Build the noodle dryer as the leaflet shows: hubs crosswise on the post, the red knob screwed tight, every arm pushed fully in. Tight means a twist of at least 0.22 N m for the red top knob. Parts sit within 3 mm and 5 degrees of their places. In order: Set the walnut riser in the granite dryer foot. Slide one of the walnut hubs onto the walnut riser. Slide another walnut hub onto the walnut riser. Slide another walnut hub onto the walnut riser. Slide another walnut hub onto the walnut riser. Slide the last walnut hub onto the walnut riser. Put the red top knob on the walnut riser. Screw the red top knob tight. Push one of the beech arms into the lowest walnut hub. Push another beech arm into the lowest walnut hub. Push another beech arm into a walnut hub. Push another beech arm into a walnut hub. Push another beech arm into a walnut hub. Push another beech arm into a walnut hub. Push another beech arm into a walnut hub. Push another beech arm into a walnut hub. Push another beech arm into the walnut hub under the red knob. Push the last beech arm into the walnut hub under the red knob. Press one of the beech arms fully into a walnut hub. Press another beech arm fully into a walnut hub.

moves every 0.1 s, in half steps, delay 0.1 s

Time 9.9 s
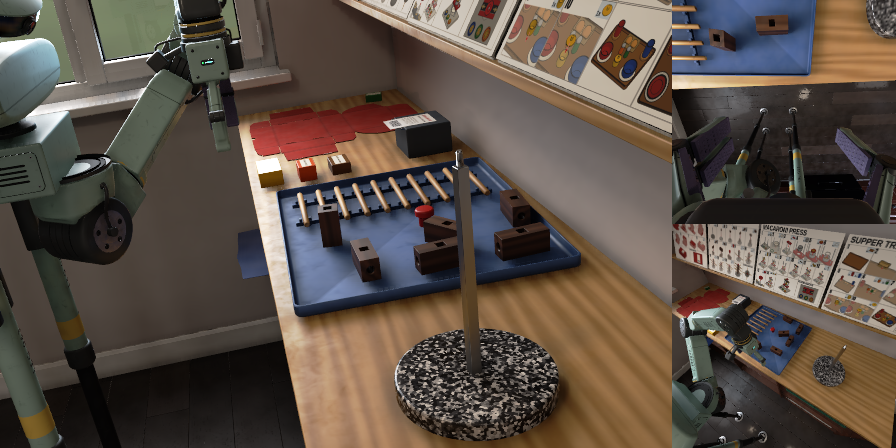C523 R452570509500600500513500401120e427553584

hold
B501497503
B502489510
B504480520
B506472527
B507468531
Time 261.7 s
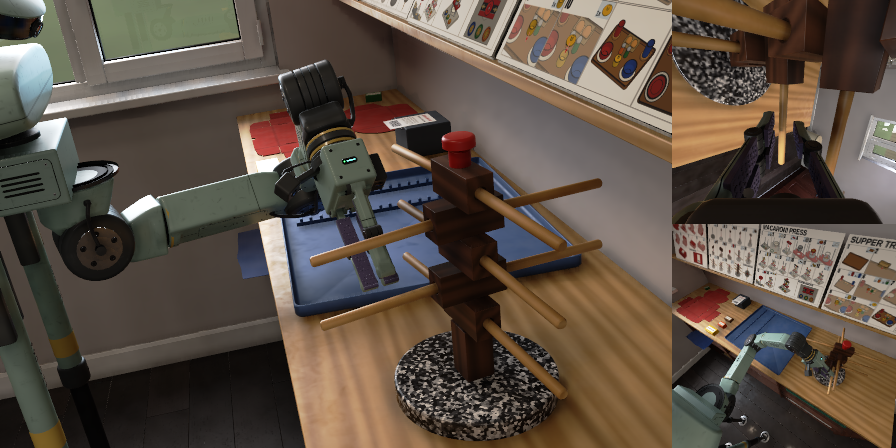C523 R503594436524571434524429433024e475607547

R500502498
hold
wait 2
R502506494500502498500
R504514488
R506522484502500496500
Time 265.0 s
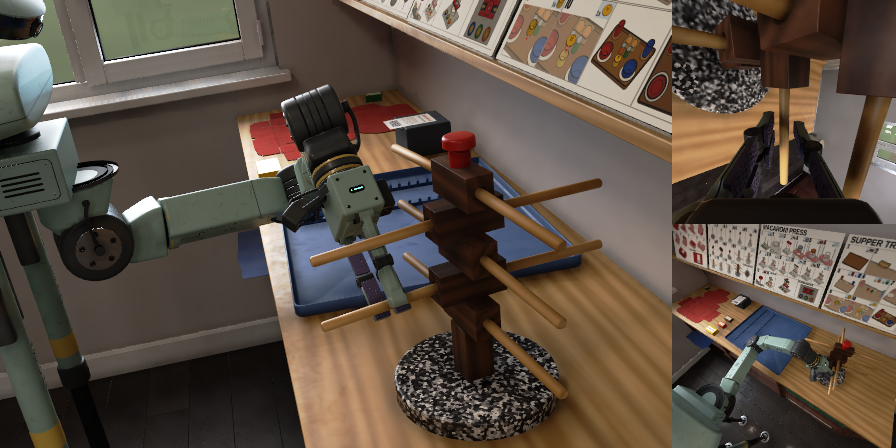C523 R505601431527571435522429433024e476608545

R496488510e500502500
R490476522
R484470534502496502500
R478468544506488504500
R475468560514472510500
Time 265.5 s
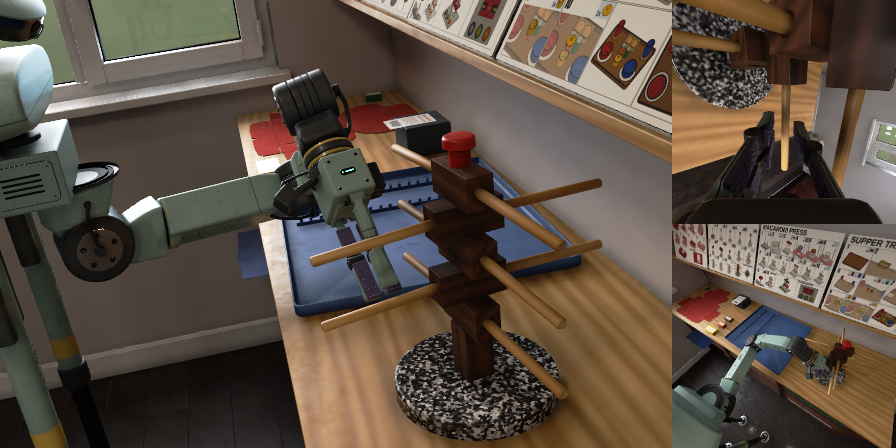C523 R502595438529572437525431432024e474605548

R477466574522456518500
R481468584526442528500
R487472584524436534500e468386522
R491476582520432538500e456382526
R493480582518428540500e450390524
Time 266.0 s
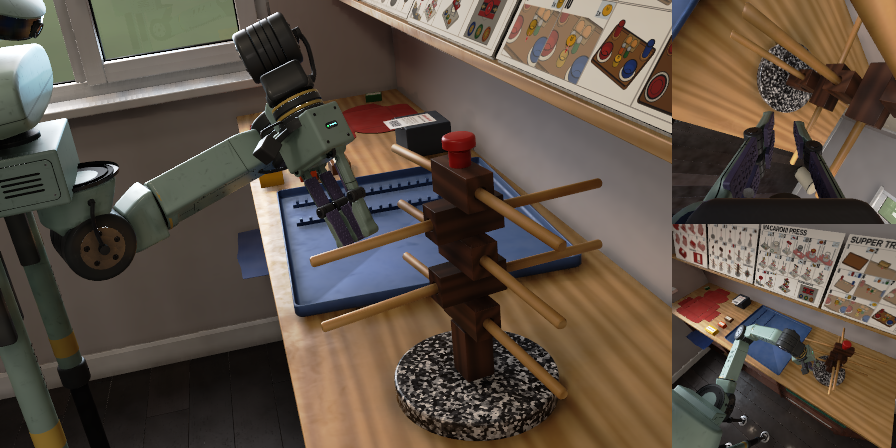C523 R497587459532590470573457448024e467578555

R497484574510428542500e460424514
R503486568504430544500
R507488566498428546500
R509490558494428542500
R516494554490428542500
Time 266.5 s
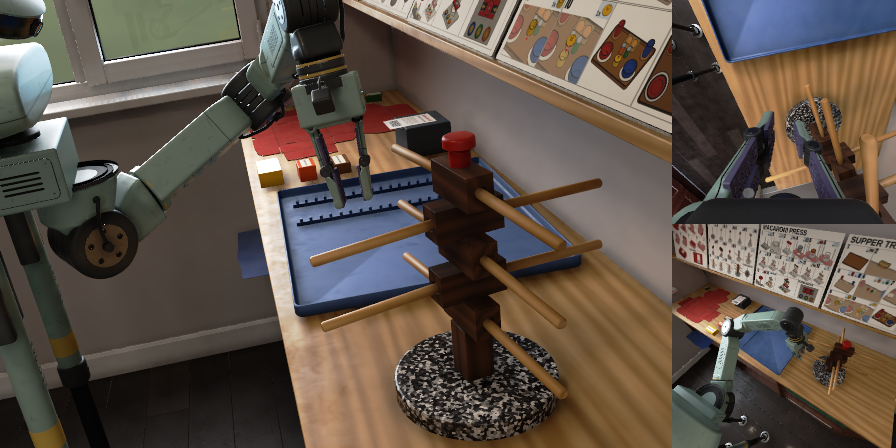C523 R498583478506599484599495509024e459566559

R520496548484428542500
R526498542478428538500
R530500536474428536500
R536502528468428536500
R542506516466430532500
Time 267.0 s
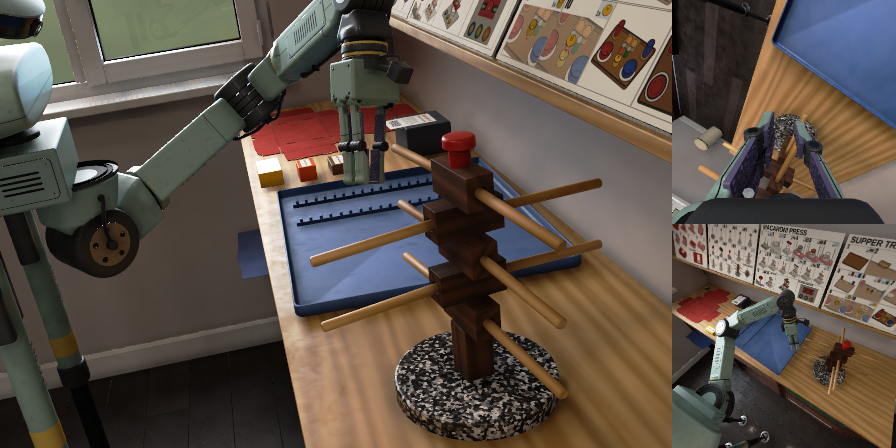C523 R505583489489590459566538565024e454571568

R550508504464432530500
R558512495458434526500
R568516479454436522500
R576522459454438520500
R583526435456446516500
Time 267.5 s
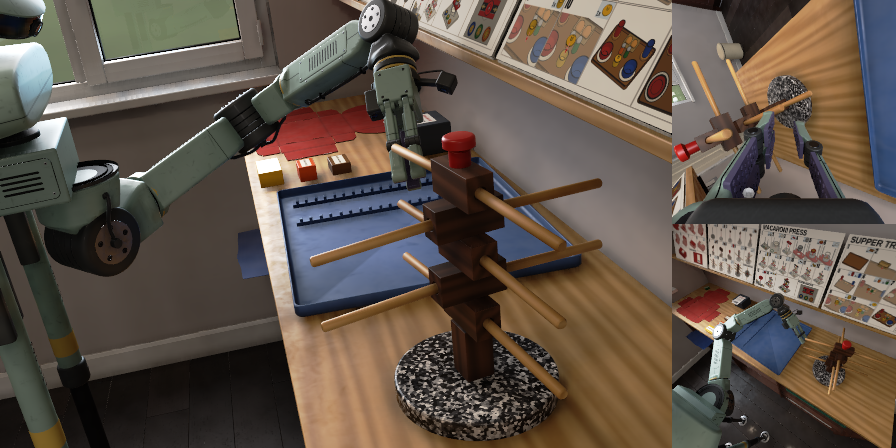C523 R522586485506566425509575566024e450585577

R587530417456452510500
R583532407464464504500
R575532405472474500500
R563530411480482498500
R547526424486488498500
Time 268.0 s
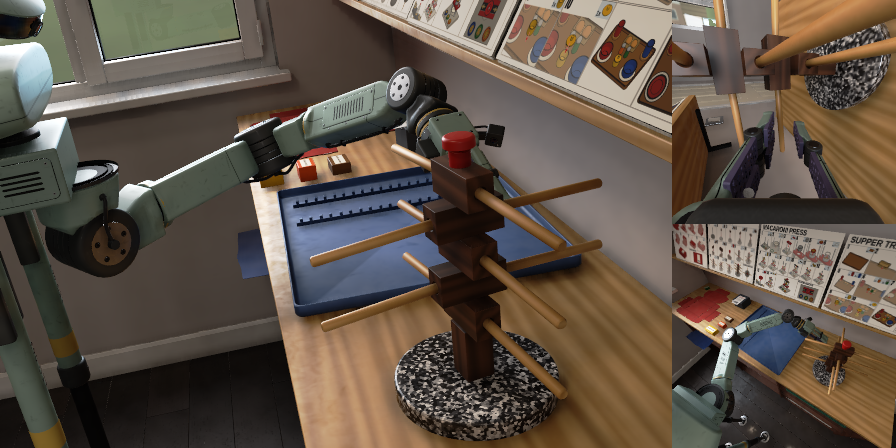C523 R543595462528541413487591539024e460596570

R528518448
R516512468
R506506484
R502502494
hold
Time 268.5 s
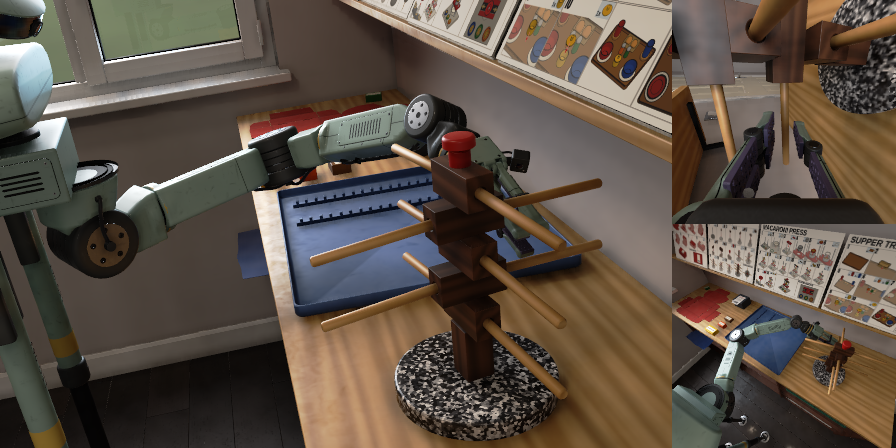C523 R548598454530539413487592536024e464597565

hold
hold
R502504490498500500500
R504508482498500502500
R508514476500500504500
R510514474500500504500
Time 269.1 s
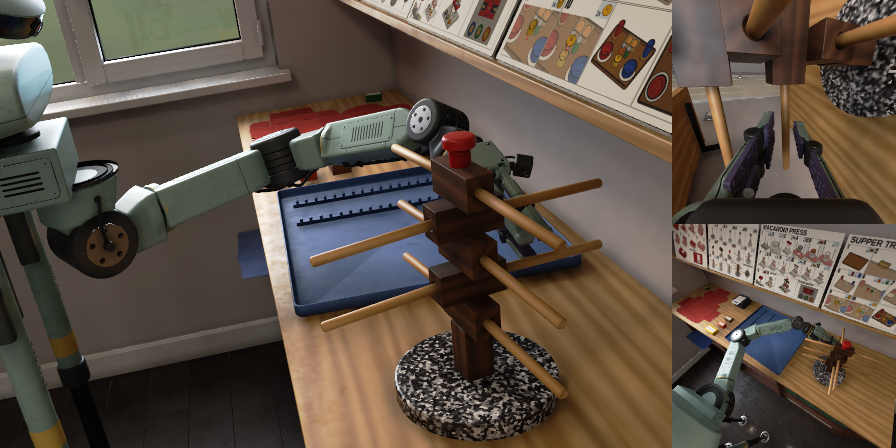C523 R549599451530538413486592536024e465598563

R508512476498500504500
R504508484
R502504494
hold
hold
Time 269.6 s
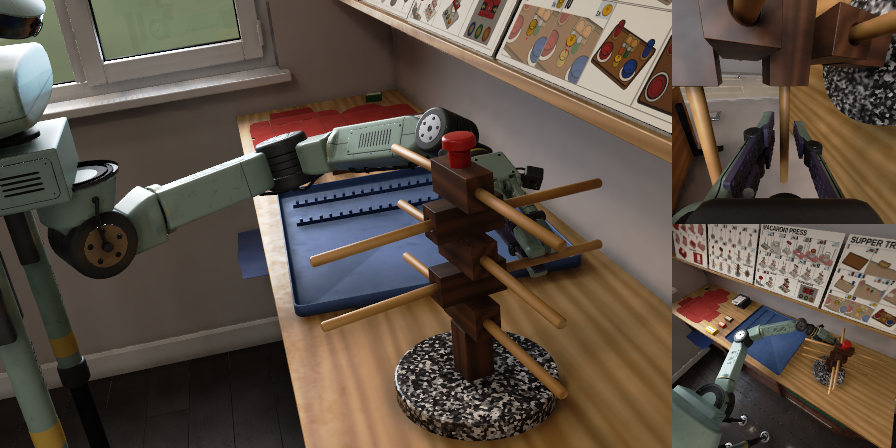C523 R550601447529538412484592535024e467599560

R500500500500500500476
hold
hold
hold
hold
hold
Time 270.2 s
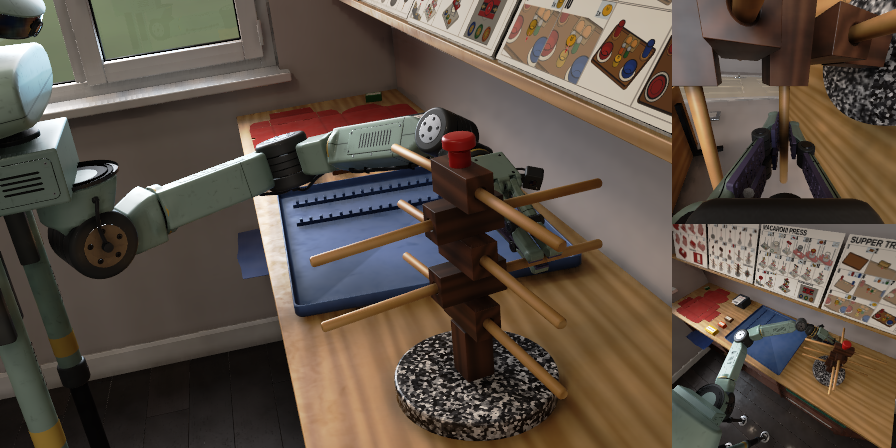C523 R550601447529538412484592535011e467599560

hold
hold
hold
hold
R498500502500498500500
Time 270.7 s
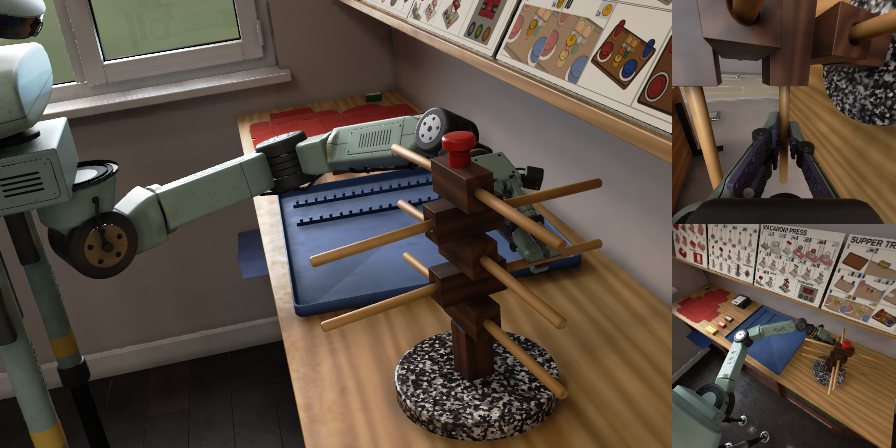C523 R550601447529538412484592535010e467599560

R498500502500496500500
hold
R498500500500500500514
hold
hold
hold
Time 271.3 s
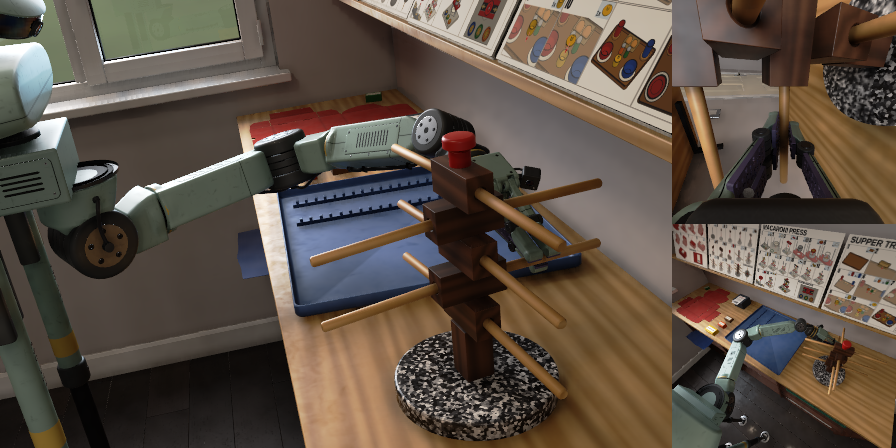C523 R550601448531538413484592535010e467598561

hold
hold
hold
hold
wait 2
R496494514
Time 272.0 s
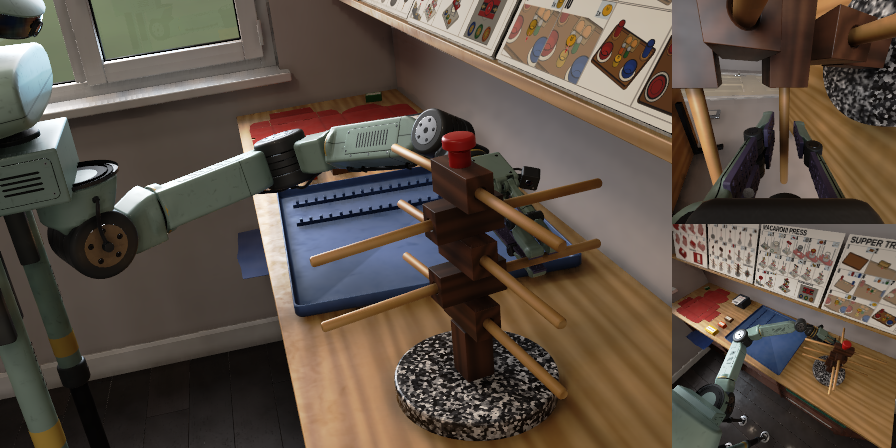C523 R550601448531538413484592535024e467598561

R492486528
R490476536500498500500
R486466542498496500500
R478448554496492498500
R467428564492486496526
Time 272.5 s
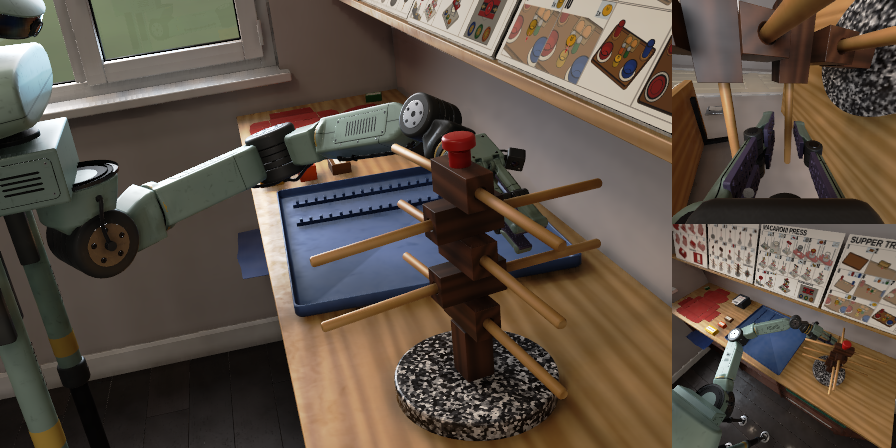C523 R546593458534537413483593533024e460595570

R457412564490482494500
R451404560490480494500
R446398552492482494500
R442400541494486496500e430444535
R436410527496490496500
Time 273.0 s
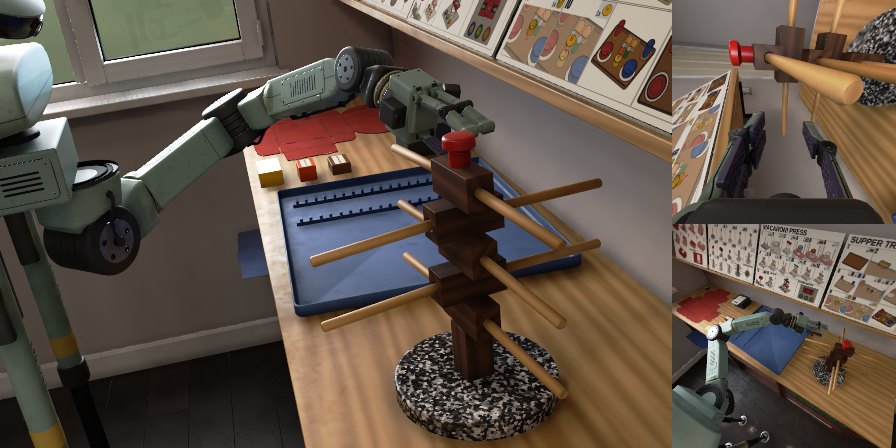C523 R532567473551528418484596522050e440579583

R432426511
R428448497498504500500
R426478487500510502500
R422508477502514504500
R416532469504516504500
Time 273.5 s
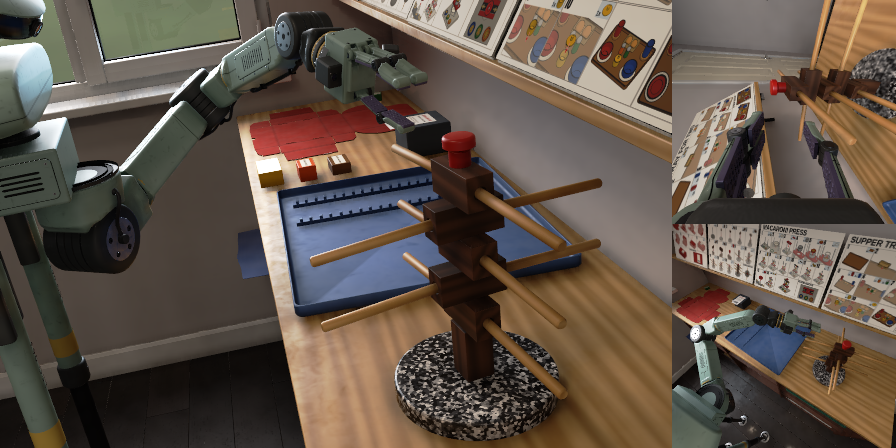C523 R512557472548528417484596523050e428573587

R414560465506516504500
R416582465506516506500e486528516
R422594465508516506500e492530514
R430594467510514504500e494522510
R440588471508512504500e494514506
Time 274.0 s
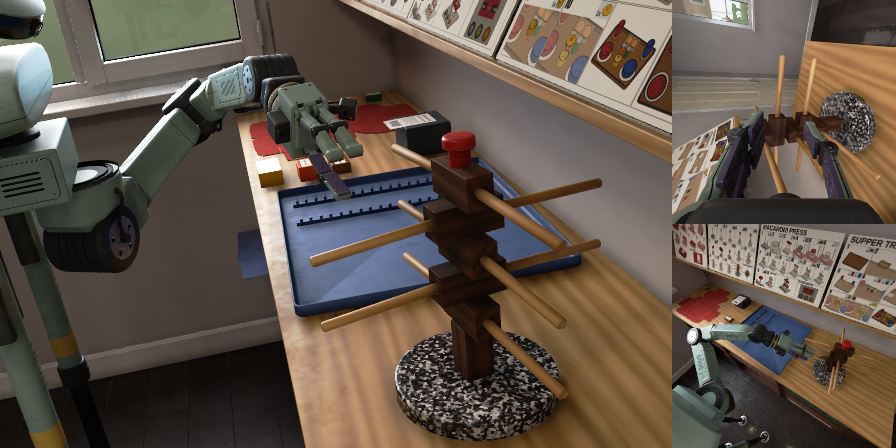C523 R490578462535535413484594531050e424578591

R456570480506508504500e496508504
R470552486504506502500e498504502
R482530492
R492514496
hold
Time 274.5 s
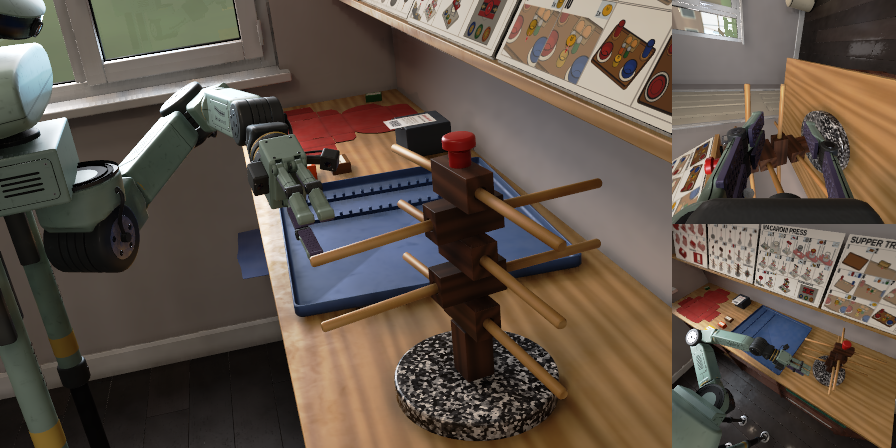C523 R483590459531538413484593534050e422579592

R500500500
hold
hold
hold
hold
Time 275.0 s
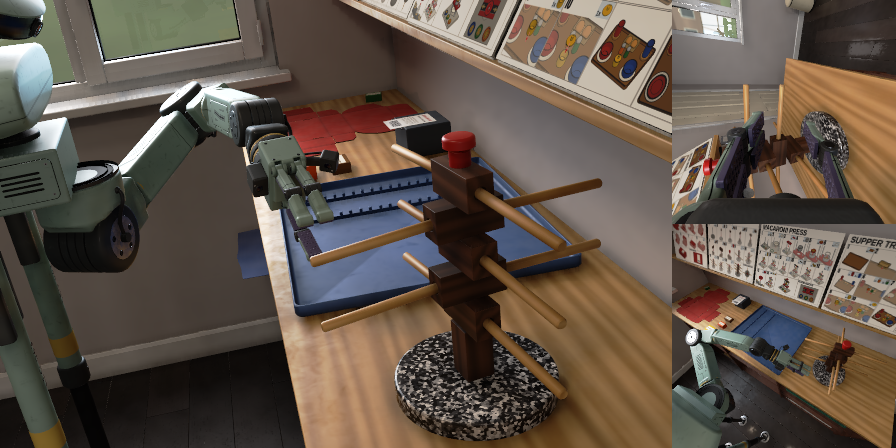C523 R483590459531538413484592534050e422579592

hold
hold
hold
hold
hold
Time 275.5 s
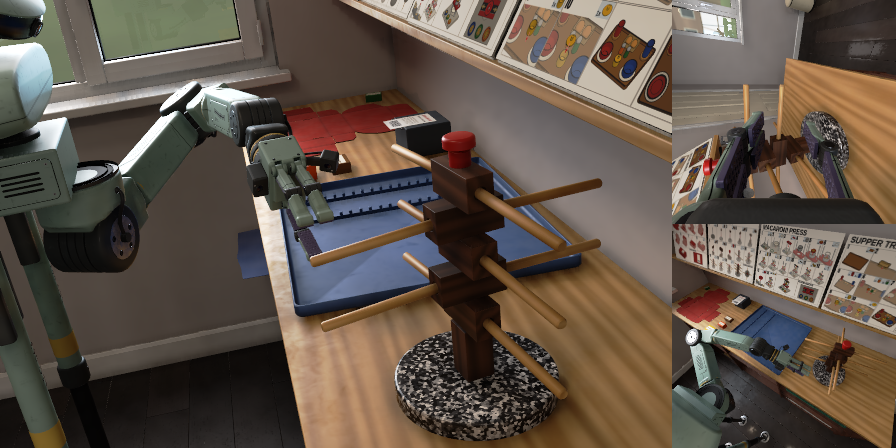C523 R483590459531538413484592534050e422579592

done
